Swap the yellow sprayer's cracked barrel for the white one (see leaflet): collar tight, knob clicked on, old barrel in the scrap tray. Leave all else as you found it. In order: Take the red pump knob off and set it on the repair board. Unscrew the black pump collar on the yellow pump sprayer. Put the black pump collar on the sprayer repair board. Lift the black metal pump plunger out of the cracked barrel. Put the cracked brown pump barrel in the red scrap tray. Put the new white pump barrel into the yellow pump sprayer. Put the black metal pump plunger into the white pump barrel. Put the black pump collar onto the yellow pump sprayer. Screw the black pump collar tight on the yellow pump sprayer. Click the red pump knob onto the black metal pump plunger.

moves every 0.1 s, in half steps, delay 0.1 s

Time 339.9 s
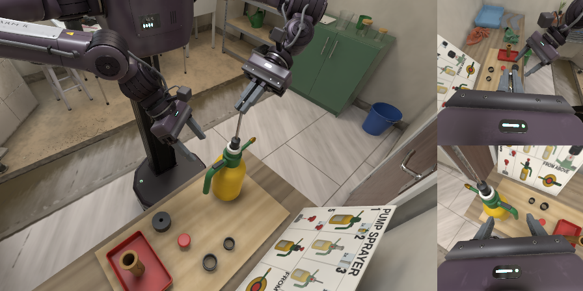C549 R493612343558580483473499404071e382537339 L518584352443557441428500570007e568555468

R430530433506494525500 L499548502
R435544439505492527500 L499558502
R442560448505492529500 L501564503
R453574460503492529500 L501568504
R464582470503492527500 L501566504
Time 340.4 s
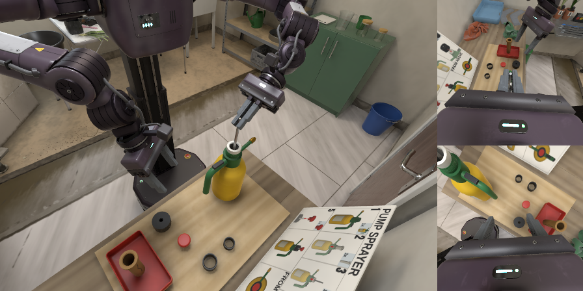C549 R475623325538592491481499402071e378537341 L518599352443557441428500570007e567560468

R472590482504492525500e569508480 L501556504
R482594491504494525500e575514480 L501546504
R487594495503494522500 L499534504
R487594500503494522500 L499522504
R489588500502494520500 L499510504
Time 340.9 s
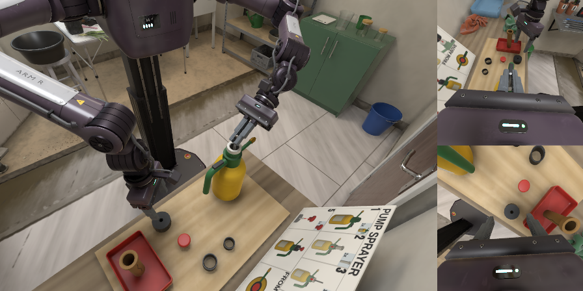C549 R468651319513599498489499401071e399544335 L518614352443557441428500570007e566567469

R492578499502496518500
R494556500502498513500
R496534501500498506500
R496516501499498502500
R497504501
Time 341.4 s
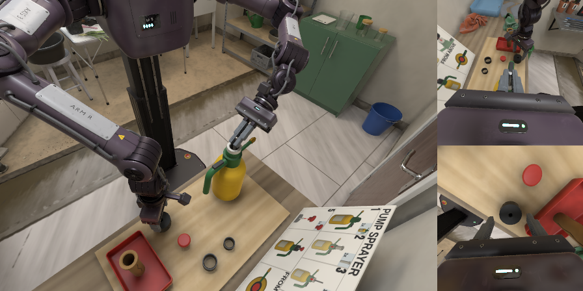C549 R467668319501600500492500400071e410551335 L518615352442557441428500570007e566567469

R499500504
hold
hold
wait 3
R501498503
hold
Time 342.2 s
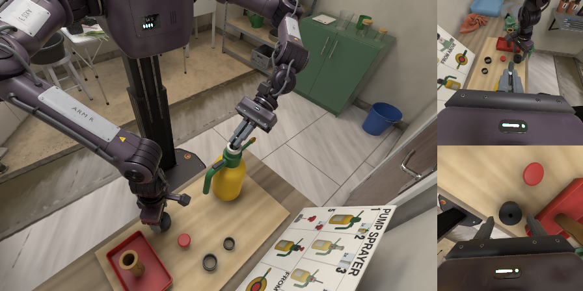C549 R466668319501600500492500400071e410551335 L518615352443557441428500570007e566567469

hold
hold
R499510502 L499500502500500500525
R499522502499500502500
R499532502
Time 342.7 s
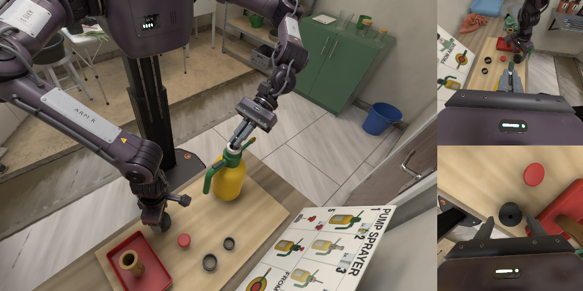C549 R467670319500600500492500400071e410552335 L518615352443557441428500570007e566567469

R500538500500500500500
R497532501
R497522501
R497510501
R499504504
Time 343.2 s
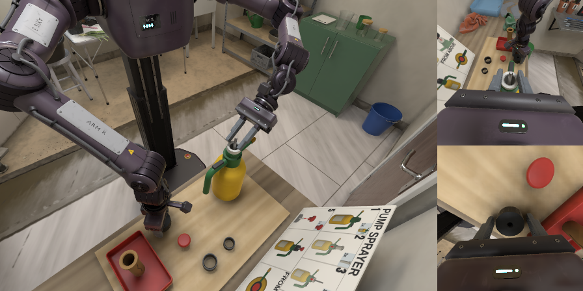C549 R467678319500600500492500400071e414557336 L518615352443557441428500570032e565567469

hold
hold
hold
R499498502500500500472
hold
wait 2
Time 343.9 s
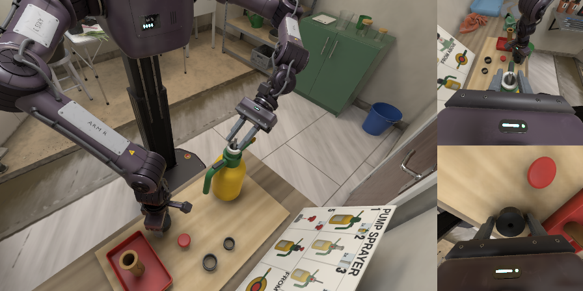C549 R467679319500600500492500400071e414558336 L518615352443557441428500570032e565567469

hold
hold
R497488501500500500490 L507498509497500501500
R497472501500500500490 L519496519494502506500
R499450502500496500490 L531498532490504511500
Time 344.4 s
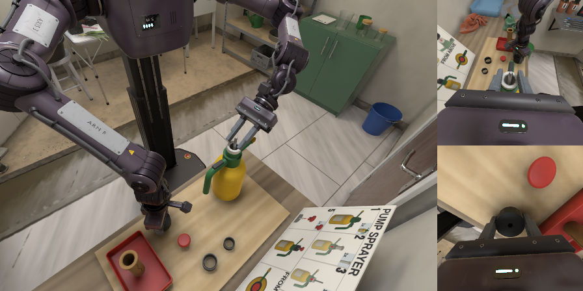C549 R467678319500600500493500400056e414557336 L519615352442556441428500570032e566567470

R501432504500488500500 L541504540484506516500
R502416505500480500500e491446495 L536518536481506519503
R502402505499474502500 L520536522480506521500
R503396503499468502500 L504546508483506519500
R503396503502466501500 L494550500486506516500
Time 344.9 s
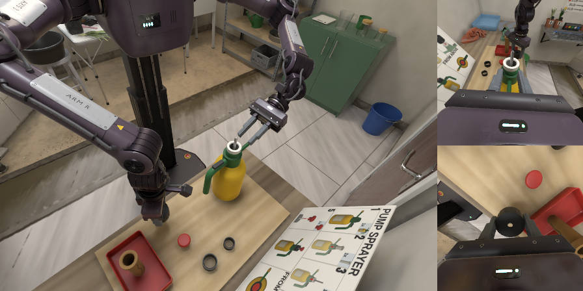C549 R468655319500600499510499401056e407541335 L528621361431535437433500574035e564573479

R505394504502466501500 L491544497490504511500
R506394506502466501500 L494536500494500506500
R511400512500464500500 L497522501497500501465
R516408516500464500500
R526418518499466502500e523456512
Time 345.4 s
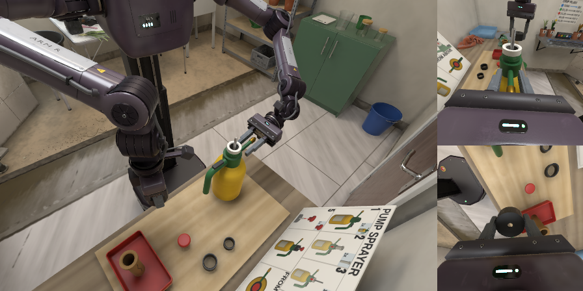C549 R470629321501600500540500408056e403529337 L527630360427526437434500576035e562578476

R534428523499466502500e535456515
R543440528502466501500
R548450532502466501500
R555460536500466500500
R562468541500464500500
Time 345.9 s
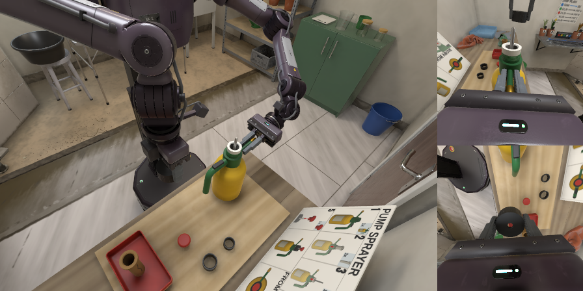C549 R482610328500600500570500429056e413517341 L527630360427526437435500576016e562578476

R571478546500464500500
R578486551500466500500
R579494551501468498500
R576498550499468497500
R561498543499474497500
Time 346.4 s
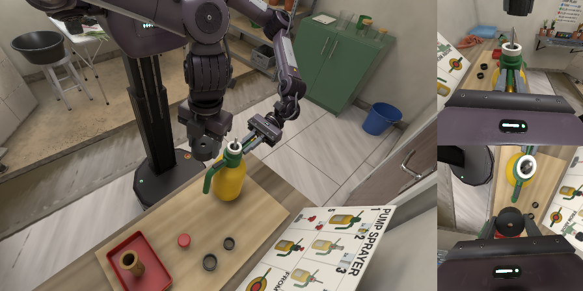C549 R501606339500600500588501453056e429515346 L527630360427526437435500576016e562578476

R541498529500484500500
R522498516500490500500
R506500506
R499500502
hold
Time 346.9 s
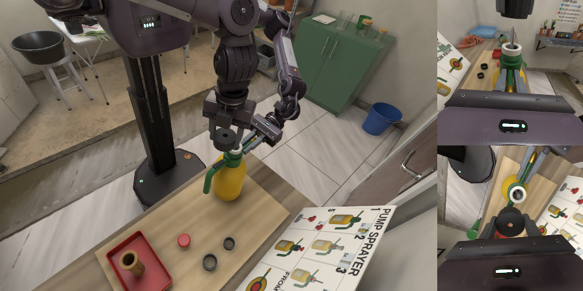C549 R512605346500600500594500467056e439515351 L527630360427526437434500576016e562578476

hold
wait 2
R494498500 L496498501
hold
R494500500 L496498499
hold
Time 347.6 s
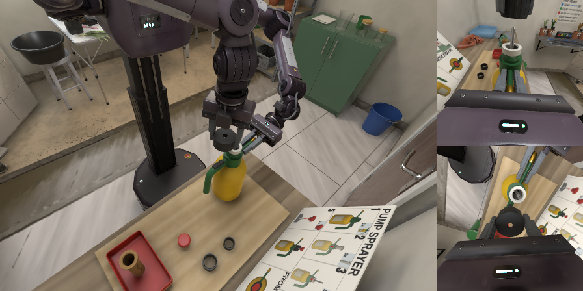C549 R511606346500600500594500467056e439515351 L527630360427526437435500576016e562578476

hold
R496498501
R502498505
R514498515
R525500526
R534500531
R532508530
